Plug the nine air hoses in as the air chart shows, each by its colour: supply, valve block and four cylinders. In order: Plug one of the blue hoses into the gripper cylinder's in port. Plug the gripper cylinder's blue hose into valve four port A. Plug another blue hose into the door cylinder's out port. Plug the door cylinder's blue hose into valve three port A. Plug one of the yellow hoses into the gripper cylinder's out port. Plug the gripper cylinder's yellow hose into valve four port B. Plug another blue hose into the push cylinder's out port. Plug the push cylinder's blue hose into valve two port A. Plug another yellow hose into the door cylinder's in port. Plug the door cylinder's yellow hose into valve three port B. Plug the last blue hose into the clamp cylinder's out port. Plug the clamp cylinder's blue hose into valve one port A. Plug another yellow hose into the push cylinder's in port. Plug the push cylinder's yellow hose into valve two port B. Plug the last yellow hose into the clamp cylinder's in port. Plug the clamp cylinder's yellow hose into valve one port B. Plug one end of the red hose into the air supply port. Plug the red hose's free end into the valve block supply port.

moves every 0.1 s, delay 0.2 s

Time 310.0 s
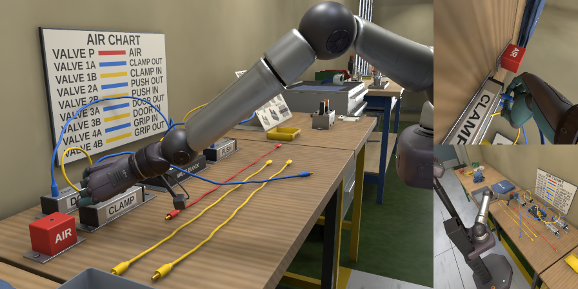C514 R432576445434544560437510423000t515536604i518559608m507545563r490543555l478542551e551493426

R504508503
R507509503
R507510503
R506511504
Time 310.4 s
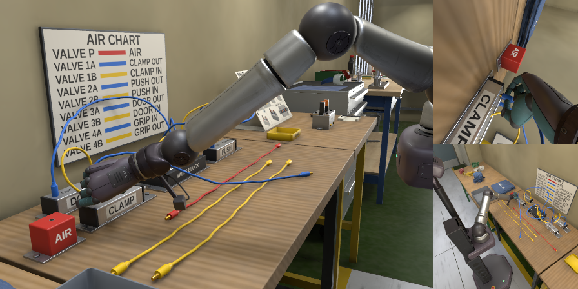C514 R432577445433544560437510423000t514537604i518559608m507545563r490543555l478542551e551493426

R504512504
R502514505
R502515506
R504517506
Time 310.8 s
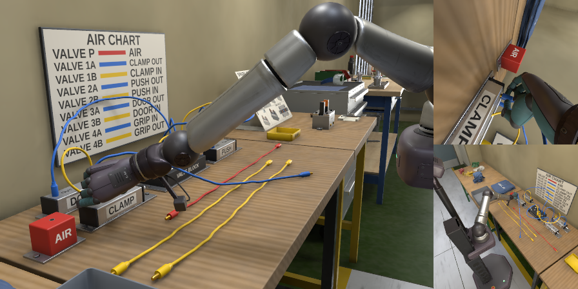C514 R432577444433544560437509423000t514537604i518559608m507545563r490543555l478542551e551493426

R505519506
R507520506
R507521506
R506519505
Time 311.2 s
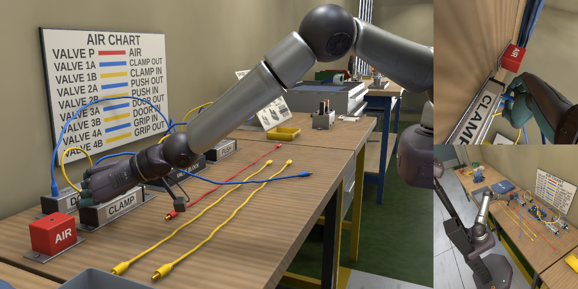C514 R432578445433544560437509423000t513537603i518559608m507545563r490543555l478542551e551494426

R505519505
R503517505
R503512504
R503508503
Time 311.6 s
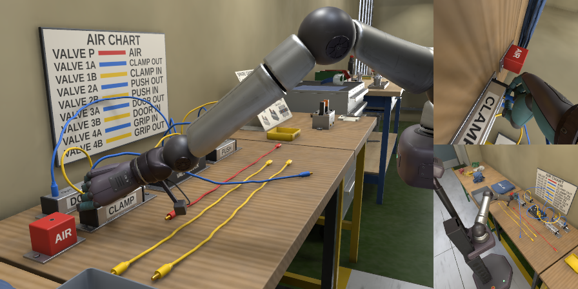C514 R432579445433544560437508423000t512537603i518559608m507545563r490543555l478542551e550495426

R502504502
R502502501
hold
hold
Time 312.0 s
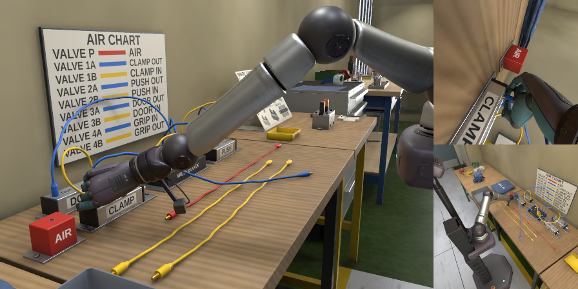C514 R432579445433544560437509423000t513537604i518559608m507545563r490543555l478542551e551495426

hold
R502498501t506521488i505476484
R502493501t506519490i505478486
R502487501t505517491i504479487
R501481501
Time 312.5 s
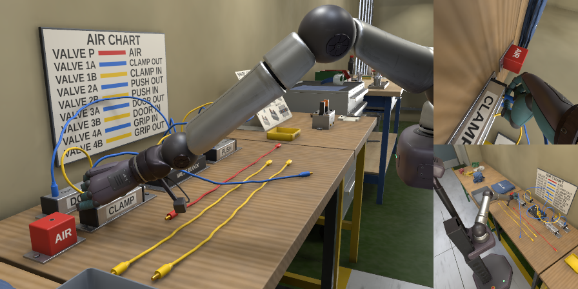C514 R432578445434544560437510423000t514536604i518559608m507545563r490543555l478542551e551494426

R501479500t503516491i504480487
R502484500t503514493i503482489
R501490500t503510495i502486492m500501499
Rt503506498i501490495r500501499l500500499
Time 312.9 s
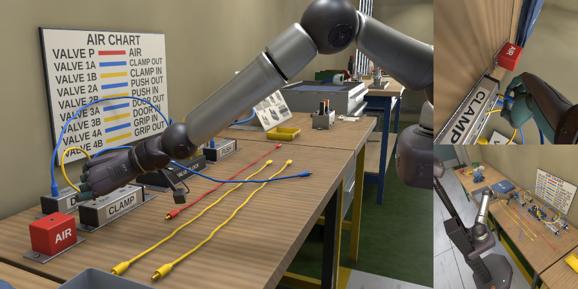C514 R432573445434544561437511423001t515536604i519559608m507545563r490543555l478542551e552490426

Rr500501500
hold
Rl501500501
hold
